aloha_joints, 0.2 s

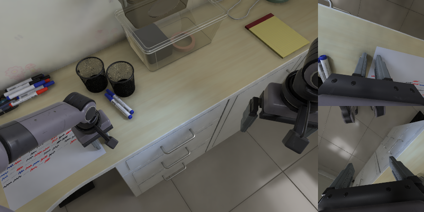R joints 122 1 -92 73 121 -98 73, 403 28 242, 0 0 -100, 0 100 0, 94. L joints -25 124 -2 107 116 -55 67, 372 449 14, 0 -1 -100, -78 62 0, 24. Torso joints 211. Camera 158 197 687, 48 14 -86, 23 -97 -3
[-0.433, 2.162, -0.044, 1.867, 2.031, -0.952, 1.164, 0.26, 2.126, 0.023, -1.599, 1.265, 2.108, -1.718, 1.275, 1.00, 0.211]

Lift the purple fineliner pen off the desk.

[-0.477, 2.179, 0.001, 1.852, 2.043, -0.950, 1.175, 0.26, 2.126, 0.023, -1.599, 1.265, 2.108, -1.718, 1.275, 1.00, 0.211]
